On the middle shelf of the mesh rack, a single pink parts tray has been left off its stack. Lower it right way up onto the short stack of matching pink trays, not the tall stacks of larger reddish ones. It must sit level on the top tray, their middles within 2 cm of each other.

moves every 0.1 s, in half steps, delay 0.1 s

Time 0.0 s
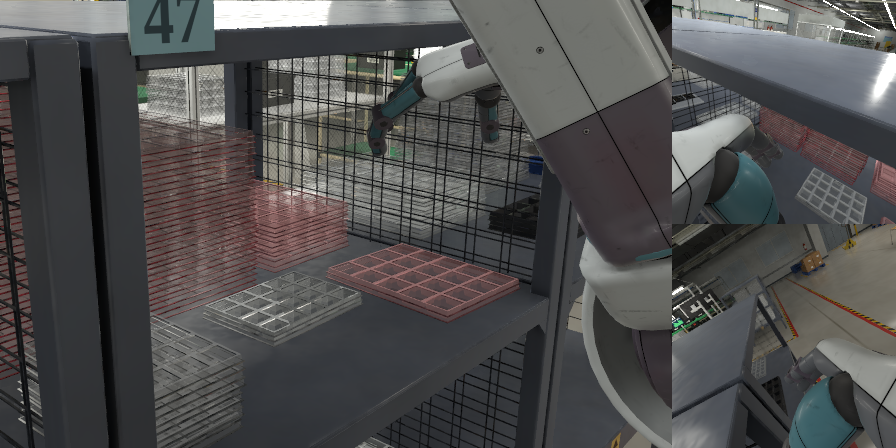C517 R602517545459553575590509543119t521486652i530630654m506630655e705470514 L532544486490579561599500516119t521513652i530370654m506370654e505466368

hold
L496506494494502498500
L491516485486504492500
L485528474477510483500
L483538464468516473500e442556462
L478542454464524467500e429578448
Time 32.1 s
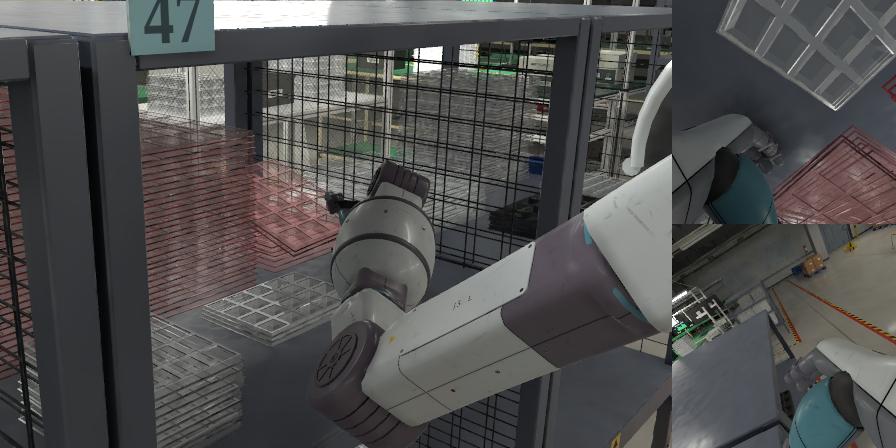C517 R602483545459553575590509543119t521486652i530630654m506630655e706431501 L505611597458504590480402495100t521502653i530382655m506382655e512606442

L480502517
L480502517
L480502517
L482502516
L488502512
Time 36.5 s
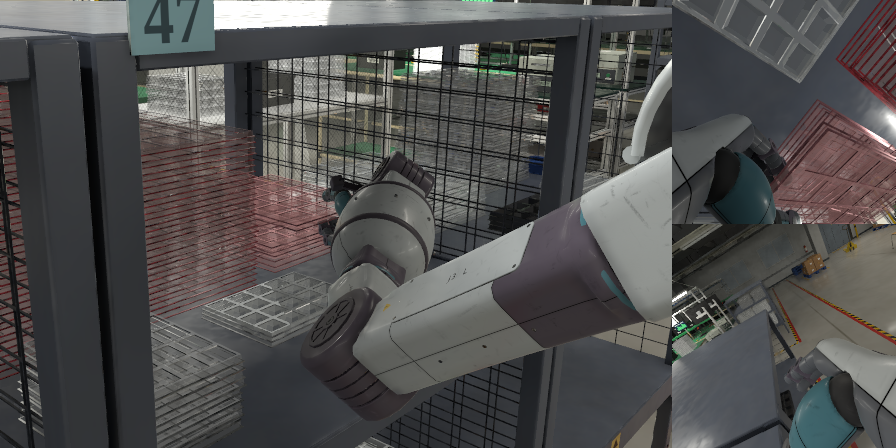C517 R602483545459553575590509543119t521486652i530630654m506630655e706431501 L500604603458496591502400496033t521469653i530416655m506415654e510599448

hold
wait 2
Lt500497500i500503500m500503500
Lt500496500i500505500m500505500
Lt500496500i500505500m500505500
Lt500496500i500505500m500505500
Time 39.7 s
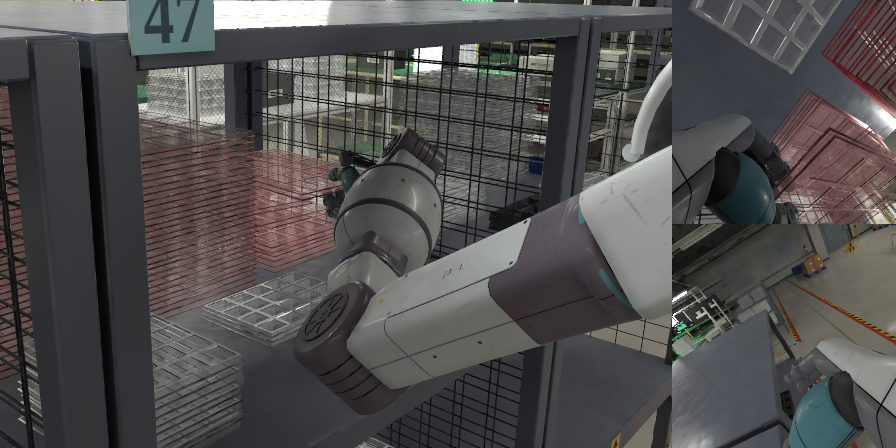C517 R602483545459553575590509543119t521486652i530630654m506630655e706431501 L503592601458491590506400493013t522460653i532428654m506427654e508598448

L510498491
L521500481
L535502469
L545500461
L558500451e510530476
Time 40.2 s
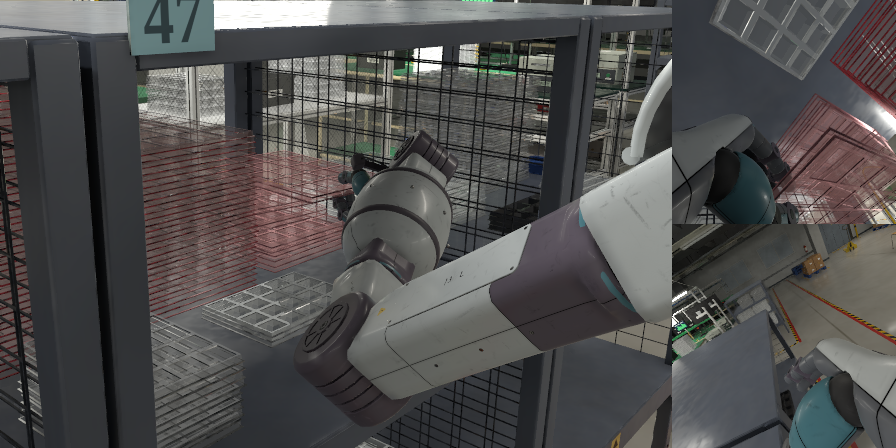C517 R602483545459553575590509543119t521486652i530630654m506630655e706431501 L511592593458491591506400493013t522460653i532428654m506427654e509601444

L568502442e514536473
L572500439e514534473
L572500439500500500500e514532473
L572500439e515530476
L572504439e517530477
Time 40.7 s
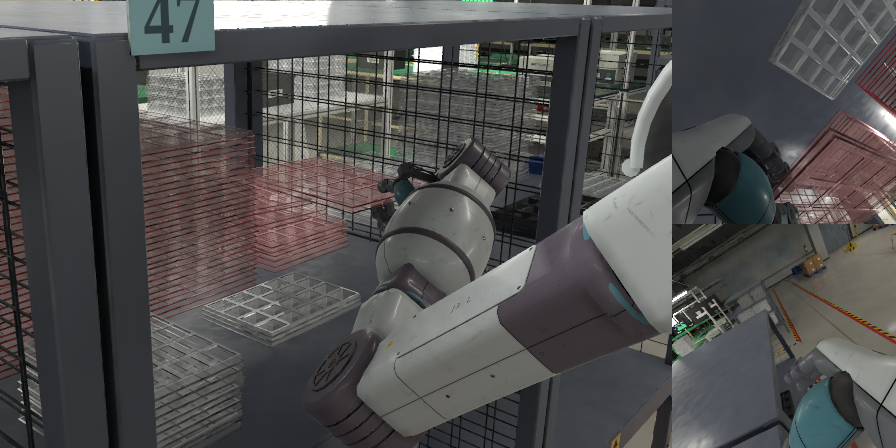C517 R602483545459553575590509543119t521486652i530630654m506630655e706431501 L529592579459492591505400493013t522460653i532428654m506427654e512609437

L570504439500500500500e518530477
L570504439501502498500
L572510439
L570514439
L570522439501502498500
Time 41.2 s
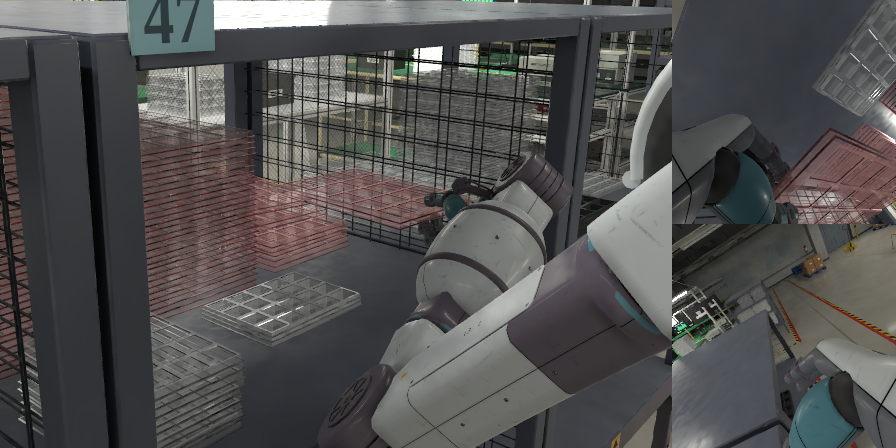C517 R602483545459553575590509543119t521486652i530630654m506630655e706431501 L549595560460492591504400493013t522460653i532428654m506427654e517617431

L567526440e528536471
L565530441e530536470
L566534441500502500500t505467487e529534469
L566536441
L566538443501502498500
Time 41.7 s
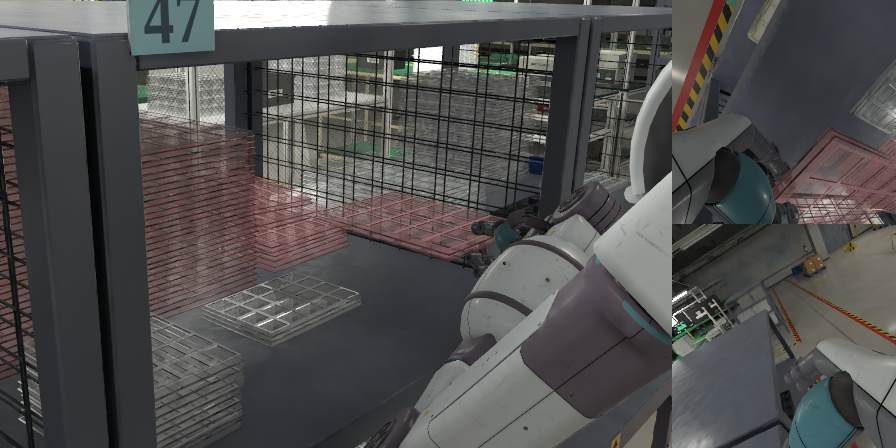C517 R602483545459553575590509543119t521486652i530630654m506630655e706431501 L565602546462493592503400493013t522460653i532427654m506427654e524626423

L563538444501502498500
L562540446499502497500
L555544454499502497500
L542546463
L525548478500502500500
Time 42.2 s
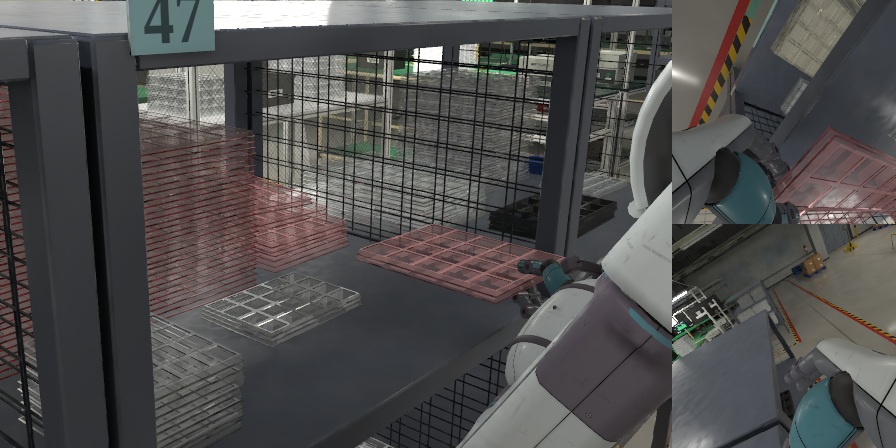C517 R602483545459553575590509543119t521486652i530630654m506630655e706431501 L581614532463494593500400494013t522460653i532428654m506427654e531633414

L514546488
L506538496500502500500
L503530497
L501522498
L501514498
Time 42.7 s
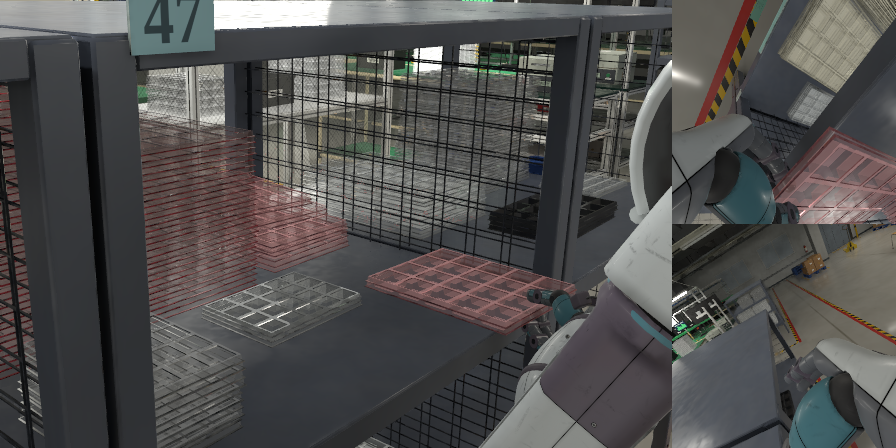C517 R602483545459553575590509543119t521486652i530630654m506630655e706431501 L582623531464494593500400494013t522460653i532427654m506427654e531635409

L500506500
hold
hold
L500500500
L500504500
L500508500
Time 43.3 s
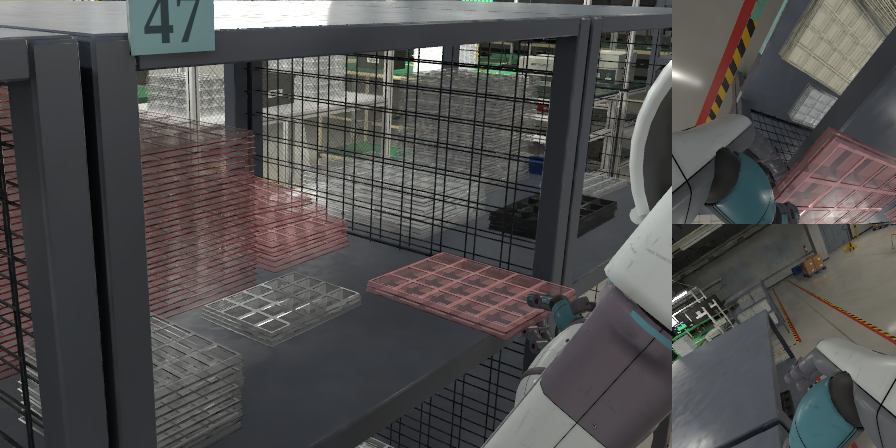C517 R602483545459553575590509543119t521486652i530630654m506630655e706431501 L582624531464494593500400494013t522460653i532427654m506427654e531635408

L500512500
L500512500
L500512500
L500512500
L500512500
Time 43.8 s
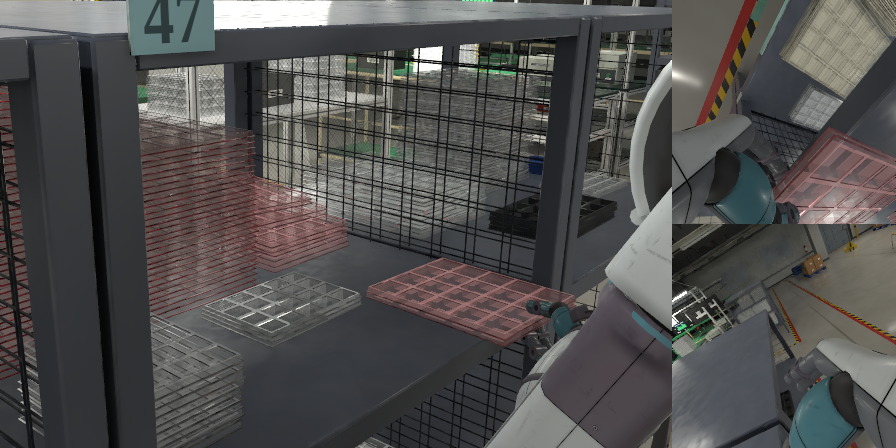C517 R602483545459553575590509543119t521486652i530630654m506630655e706431501 L582627531464494593500400494013t522460653i532428654m506427654e531635407

L500510500
L500508500
hold
L500502500
hold
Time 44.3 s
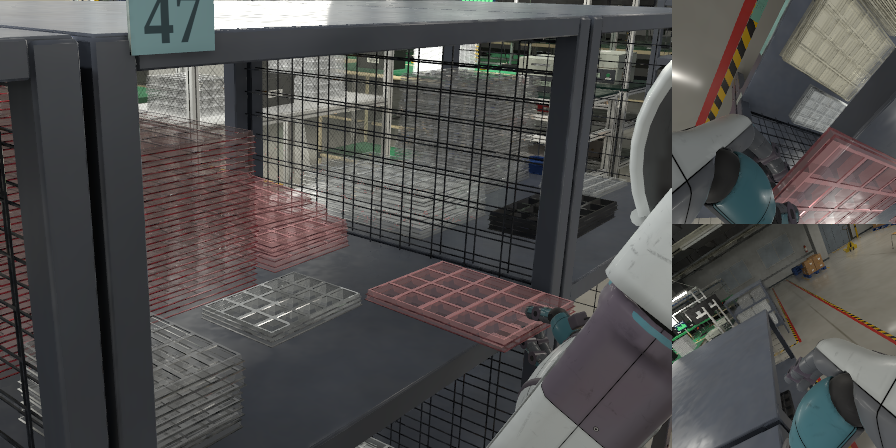C517 R602483545459553575590509543119t521486652i530630654m506630655e706431501 L582629531464494593500400494013t522460653i532428654m506426654e531635406

hold
Lt505469488m500510496
Lt502484495i498510496m500505498
Lt500501500i500500501m500501500
Li500499500m500499500
hold
Lt500500499i500499499m500499499
Lt500501500i500499500m500498500
Lt500504500i501494500m500494500
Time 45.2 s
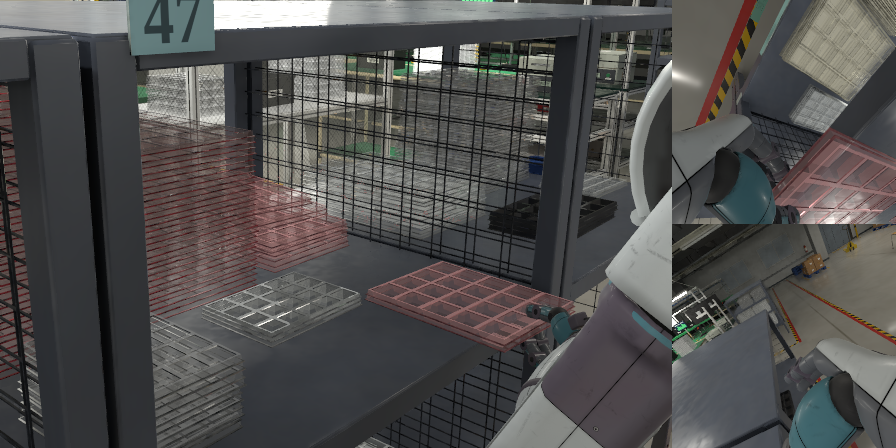C517 R602483545459553575590509543119t521486652i530630654m506630655e706431501 L582629531464494593500400494019t522463653i531425654m506424654e531635406

Lt500508500i500488500m500490500
Lt500507500i499489500m500491500
Lt500504500i498494500
hold
hold
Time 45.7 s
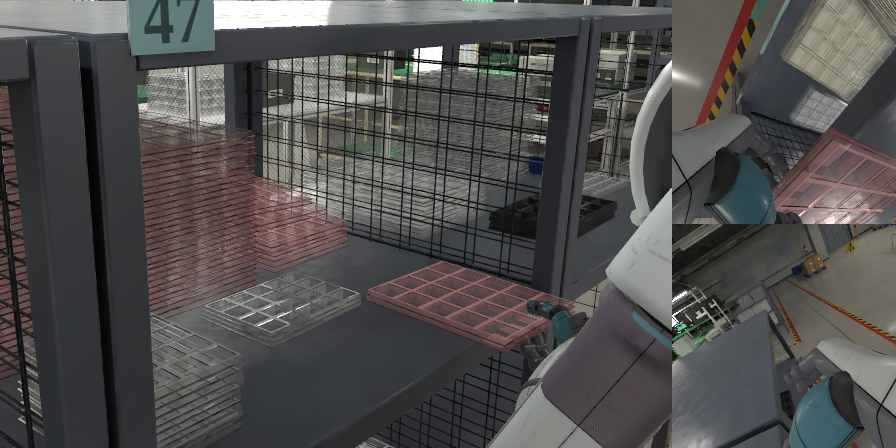C517 R602483545459553575590509543119t521486652i530630654m506630655e706431501 L582629531464494593500400494037t522471653i530414655m506414654e531635406

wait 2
L506500487t500502500i500497500m500497500
L512500472t500506500i500494500m500493500
L520500458t500509500i500491500m500491500
L521500450501500498500t500511500i500490500m500489500
L515502445501502494500t500512500i500489500m500489500
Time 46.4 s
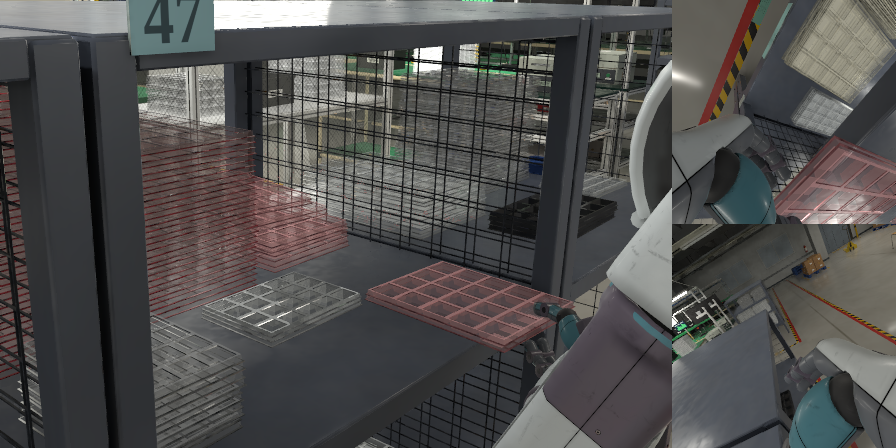C517 R602483545459553575590509543119t521486652i530630654m506630655e706431501 L586629523465494593500400494055t522479653i530405655m506404654e532637401

L497504446501504487500t500512500i500489500m500489500
L457504447501508468500t500512500i500489500m500489500
L421502446500512448500t500511500i500489500m500489500e420464368
L403500443497514440500t500511500i500489500m500489500e401442355
L404498439492512438500t500511500i500489500m500489500
